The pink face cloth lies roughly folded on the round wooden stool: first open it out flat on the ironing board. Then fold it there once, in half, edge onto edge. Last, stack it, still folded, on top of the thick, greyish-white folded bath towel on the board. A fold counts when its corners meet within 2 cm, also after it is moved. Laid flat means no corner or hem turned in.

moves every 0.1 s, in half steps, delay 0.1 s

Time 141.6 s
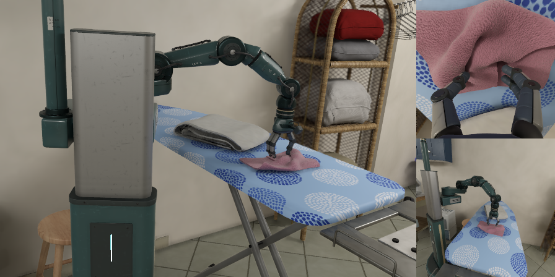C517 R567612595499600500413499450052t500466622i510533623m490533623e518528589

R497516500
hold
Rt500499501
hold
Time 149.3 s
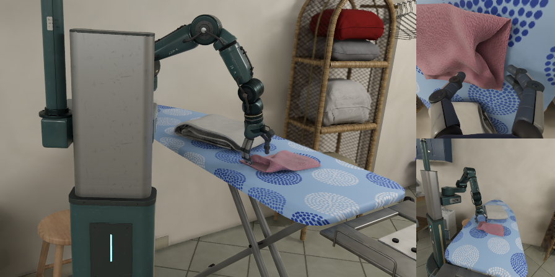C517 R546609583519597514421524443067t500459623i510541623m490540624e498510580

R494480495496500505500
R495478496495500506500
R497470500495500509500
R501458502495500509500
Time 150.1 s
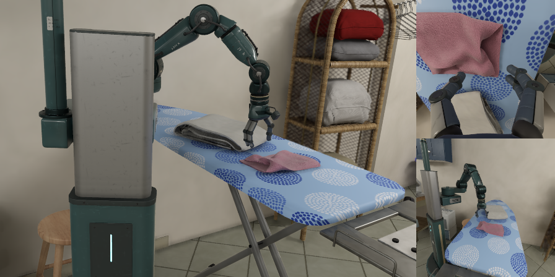C517 R547594583509600504419510441067t500459623i510541623m490540623e496503584

R565436526470502488500
R560442525470502488500
R547454519477500490500
R533468513484500492500
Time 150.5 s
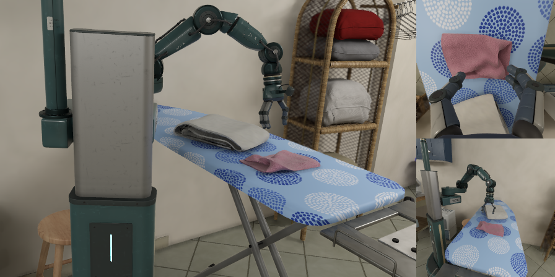C517 R562579588517596479419501441067t500459623i510540623m490540623e499505593

R516482505
hold
hold
R494506495500492503500t500503500i500498500m500498500
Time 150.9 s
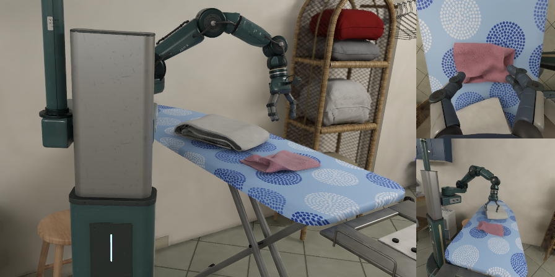C517 R565576589519595474419500441067t500459623i510540623m490540623e500506594

R491512492499480506500t500511500i500490500m500490500
R487520487500468510500t500511500i500489500m500489500
R482528483501456514500t500509500i500488500m500489500
R480536480502448516500t500510500i500488500m500488500
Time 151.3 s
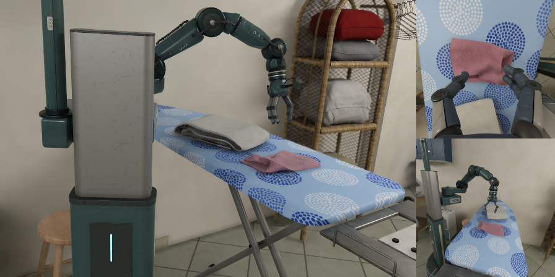C517 R564579588518595476428497430052t500467623i510533623m490533624e500505593

R479538476502442519500t500512500i500488500m500488500
R479540476502438519500t500513500i500487500m500487500
R477540477502438519500t500505499i500497499m500496499
R477540477502438516500t500515494i500488496m500488496
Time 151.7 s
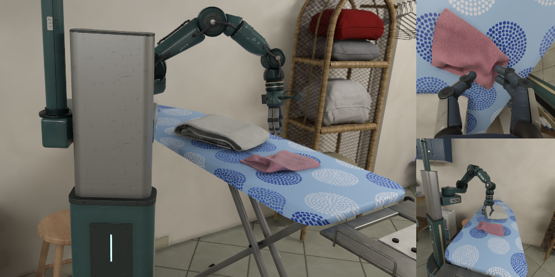C517 R559589583513598485471490405023t500481623i510518624m490518624e502505587

R477540477505438514500t500504499i500496499m500496499
R477540477507438512500t500512495i500490497m500490497
R477540477507436512500t500498503i500501502m500501502
R479538479507440512500t500504500i500497500m500497500
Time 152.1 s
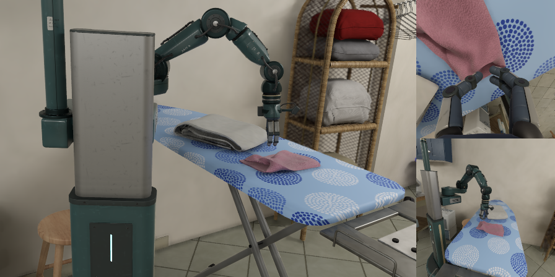C517 R554598578507600494519493402005t500491619i510511621m490510621e506506582

R481536482507446510500t500513494i500490496m500490496
R485536487505458506500t500497501i500501501m500501501
R490534490504470505500
R492532493502480503500
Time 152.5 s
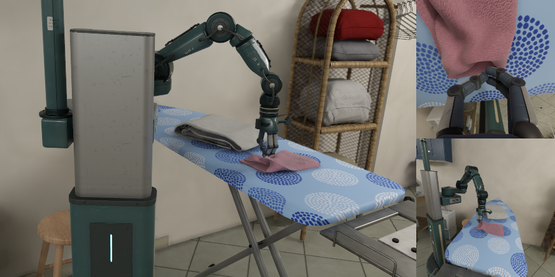C517 R551607575501600500553499415000t500494619i510508621m490508621e510510578

R495532496501490502500
R497530500
R497526500
R497516500
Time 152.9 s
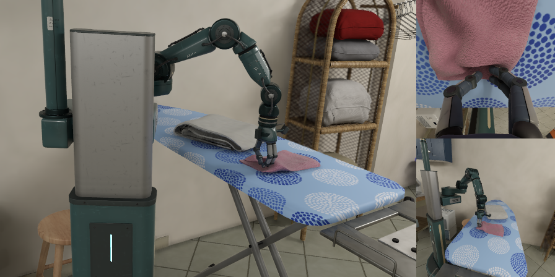C517 R550614574500600501558501419010t500487622i510512623m490512623e513514577

hold
hold
R496502498
R487502493t500499501
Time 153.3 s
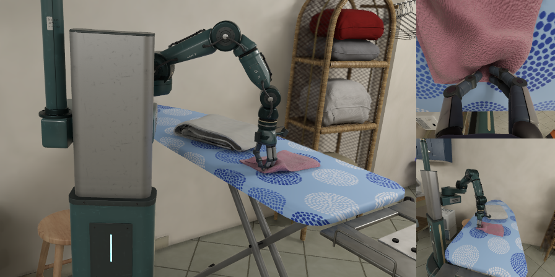C517 R550615574500600501558500419010t500487622i510512623m490512623e513514577

R475504484
R466502478i500502501
R462502477m500502500
R463502475e483496488
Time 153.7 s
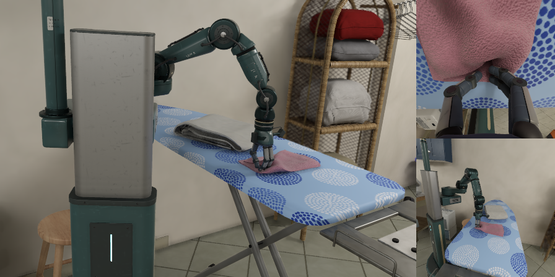C517 R546615571501600501558500419010t500487622i510512623m490512623e510512575

R463502475m500502501
R463502475i500502501
R466498478
R476476486t500499500
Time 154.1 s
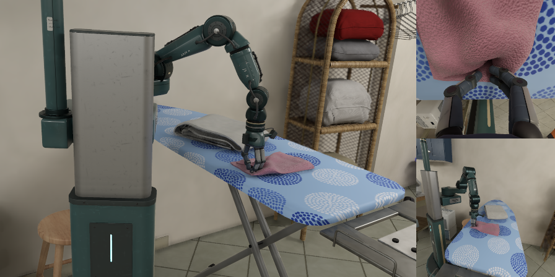C517 R538615566501600501558500419011t500487622i510512623m490513623e506510572

R488452494498498501500
R497442502498494501500m500499500
R500442510501488502500i500499500
R507452525503470500500
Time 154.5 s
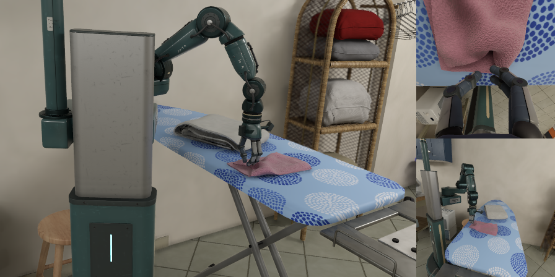C517 R537605565500600500561500421012t500486622i510513624m490513624e501502573

R512460541503450500500t500501500
R515462552501440502500
R516462553503436500500
R516462553503434500500
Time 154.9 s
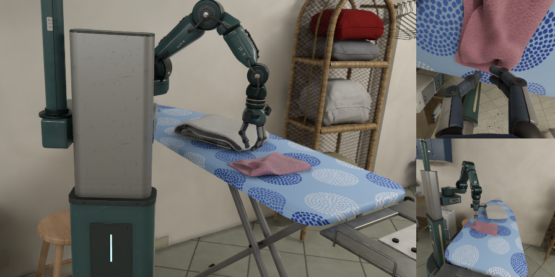C517 R540595574499600501586502449011t500487622i510512624m490512624e498499579

R516460553503434500500
R516460553503434500500
R516462553504436499500
R516462553504436499500
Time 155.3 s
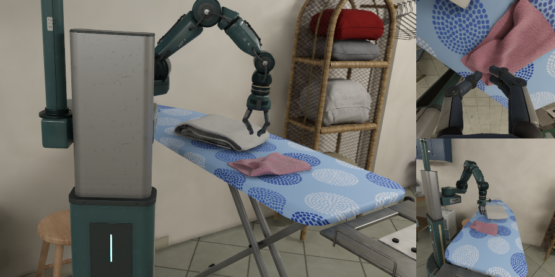C517 R544587586498600502600502498011t500487622i510512624m490512624e497498585

R516462553504436499500
R512464549504440499500
R512468541504448499500
R509476531504460499500
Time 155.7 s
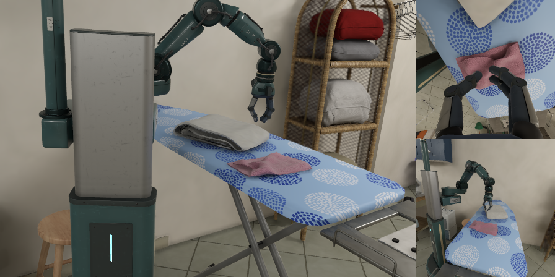C517 R547580597497600504592502539011t500487622i510512624m490512624e498497588

R505484519502474499500
R502492509500488500500
hold
hold
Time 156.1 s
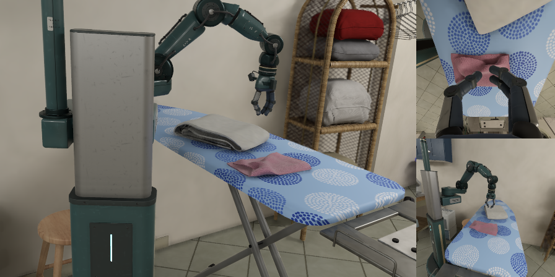C517 R549576602496600504581501558011t500487622i510512624m490512624e498498589

R509510495t500496500i500503500m500503500
R523524490499500498500t500488500i500512500m500512500
R540542487497500500500t500480500i500520500m500520500
R553558484497500500500
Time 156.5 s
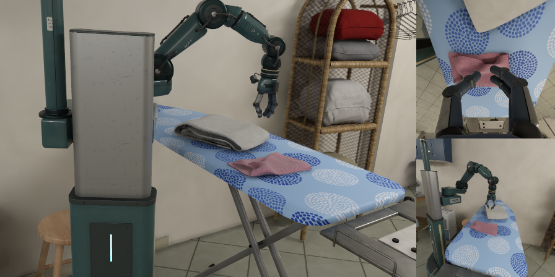C517 R552580601496600504581501558024t500480623i510519624m490518624e504502589

R567570479494500499500
R576578477494500499500
R571576478496500498500
R563570480496500498500
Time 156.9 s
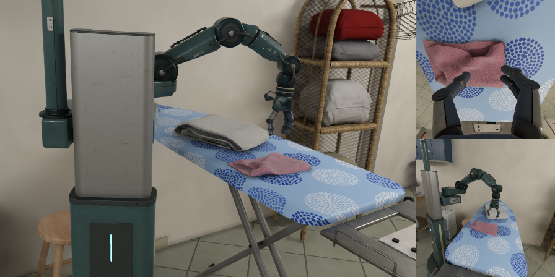C517 R568596596495600500581504558051t500467622i510532624m490532624e520519586

R545556486
R527546492499500498500
R515538496
R508534497499500498500
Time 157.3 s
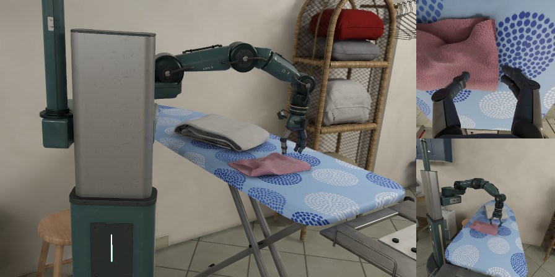C517 R577609593495600498581505558051t500467622i510533624m490532624e526533584

R502530499
R497528500
R497516500
hold
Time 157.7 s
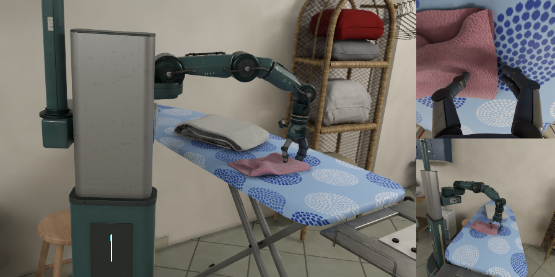C517 R578615593495600497581505558051t500467622i510533624m490532624e527538584

hold
R496504498t500504500i500496499m500496499
R493502498t500505500i500495499m500495499
R492502496t500505500i500495500m500495500
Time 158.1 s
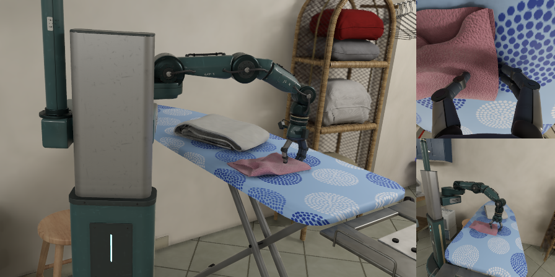C517 R577615593495600497581506558048t500468622i510531623m490531623e527537584

R492502496t500505500i500495500m500495500
R492502496t500505500i500495500m500495500
R494502495i500495500m500495500
R495502496t500504500i500495500m500495500
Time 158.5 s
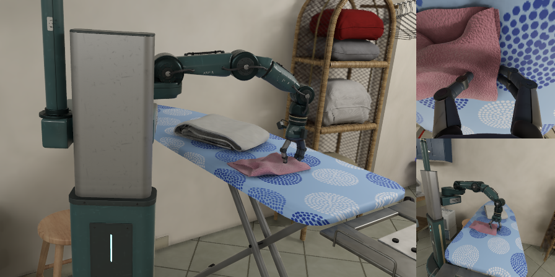C517 R576615592495600497581505558038t500473622i510526623m490526623e527536584

R493502498t500504501i500495500m500495500
R492504496i500495500m500495500
R492504496t500504501i500495500m500495500
R492504496t500504500i500495500m500495500
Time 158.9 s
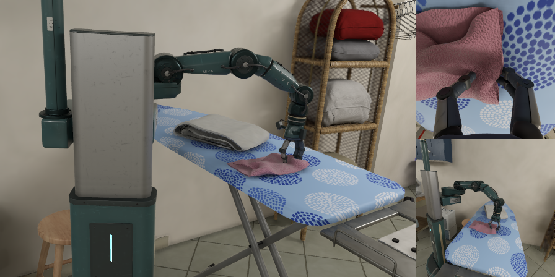C517 R575615591496600497581505558029t500478622i510521623m490522623e526534584

R492504496t500505500i500495500m500494500
R492504496i500494500
R491504495t500505500i500493499m500493499
Rt500499500i500492499m500492499
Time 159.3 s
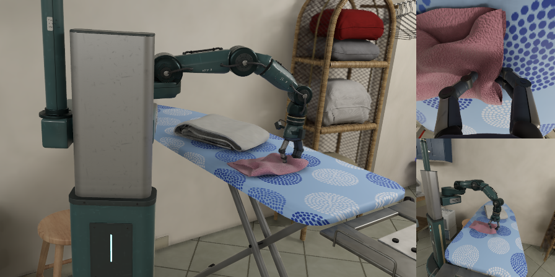C517 R574614591496600497581505558024t500481622i510519624m490520624e525532584

Rt500501500i500496499m500496499
Rt500513495i500487495m500487495
Rt500526489i500479491m500478491
Rt500533482i500473487m500472487
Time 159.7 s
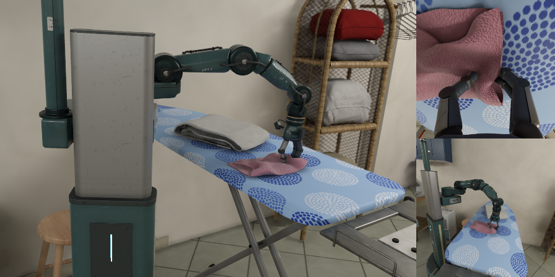C517 R574615590496600497581505558018t500484621i510515623m490517623e525532584

Rt500525485i500477489
Rt500519488i500480490m500483491
Rt500519488
Ri500480490
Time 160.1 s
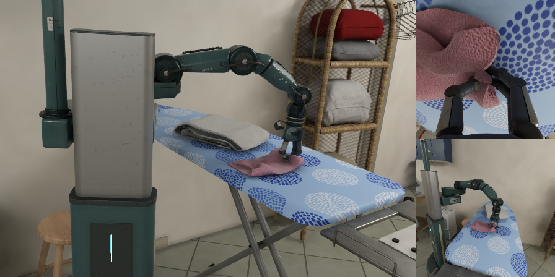C517 R574615590496600497581505558000t500494617i510508621m490506620e525532584

R496496498
R492482496502500499500
R488462494502500496500i500480490
R483438491504500495500
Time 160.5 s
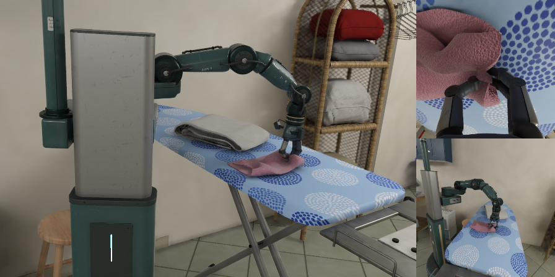C517 R573612590496600498581504558000t500494617i510508621m490506620e524527583

R480422487504500495500t500520488m500483492
R483416488502500496500
R484414489i500479489m500483491
R487412493500500500500t500521487m500482491
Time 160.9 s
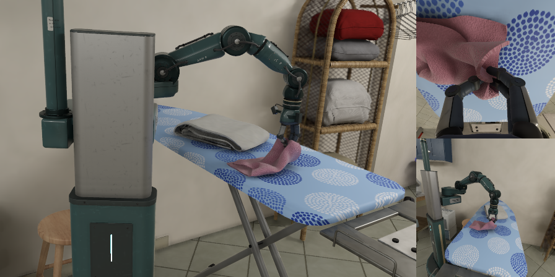C517 R570596587500600500581500558000t500495618i510508621m490506620e517513582

R491412495m500482490
R496412498t500521486i500478488
R501414502
R513420510
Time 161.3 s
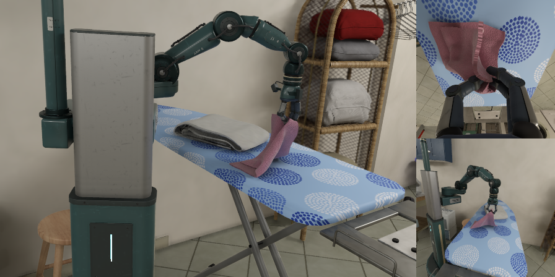C517 R569576587501600500581500558000t500495618i510508622m490506621e512505581

R521430517
R522448516
R514466512
R505484506
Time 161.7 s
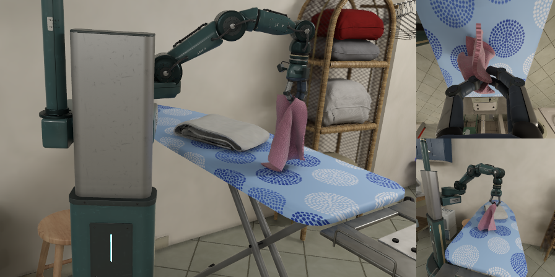C517 R573563590500600500581500558000t500495618i510508622m490506621e516508581

hold
hold
hold
hold
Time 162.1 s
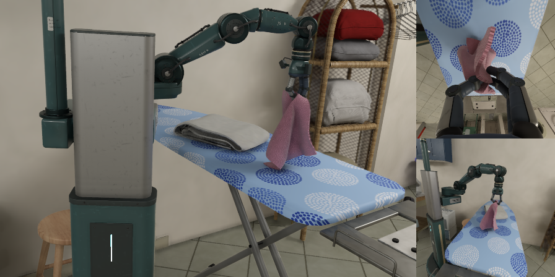C517 R574561590500600500581500558000t500495618i510508622m490506621e517508581

hold
hold
hold
hold
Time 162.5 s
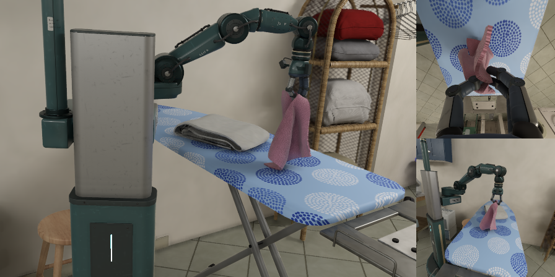C517 R574561590500600500581500558000t500495618i510508622m490506621e517508581

hold
hold
hold
hold
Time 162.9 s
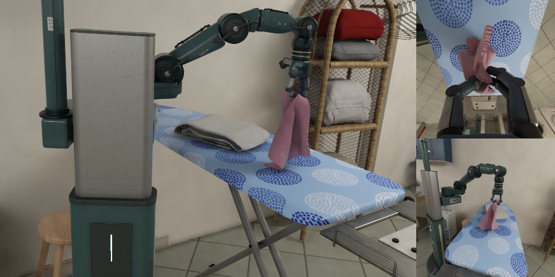C517 R574561590500600500581500558000t500495618i510508622m490506621e517508581

hold
hold
hold
hold
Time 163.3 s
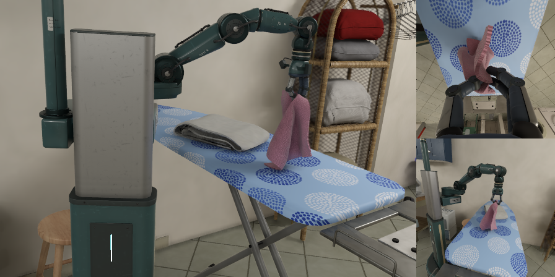C517 R574561590500600500581500558000t500495618i510508622m490506621e517508581

hold
hold
hold
hold
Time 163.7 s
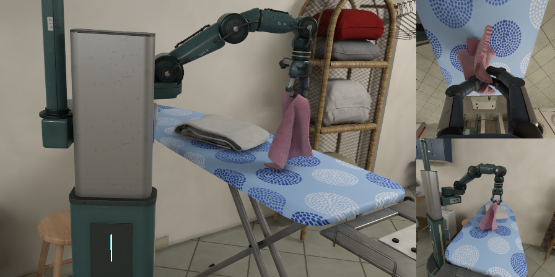C517 R574561590500600500581500558000t500495618i510508622m490506621e517508581

hold
hold
hold
hold
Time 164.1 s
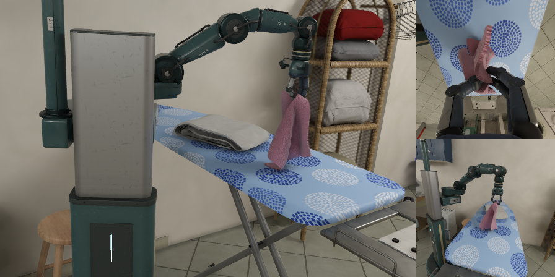C517 R574561590500600500581500558000t500495618i510508622m490506621e517508581

hold
hold
hold
hold
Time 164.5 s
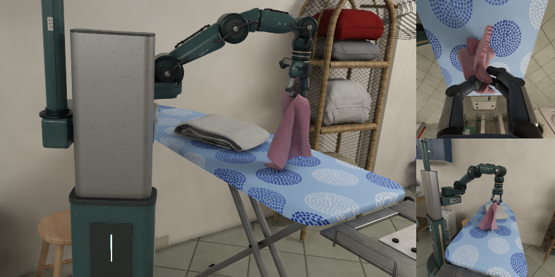C517 R574561590500600500581500558000t500495618i510508622m490506621e517508581

hold
hold
hold
hold
hold
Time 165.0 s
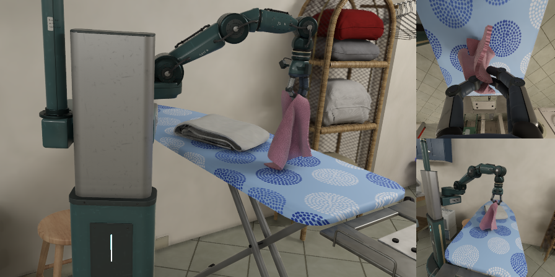C517 R574561590500600500581500558000t500495618i510508622m490506621e517508581

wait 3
R505488504502500493500
R513478510504500489500
R518472517505500484500
R522470519505500481500
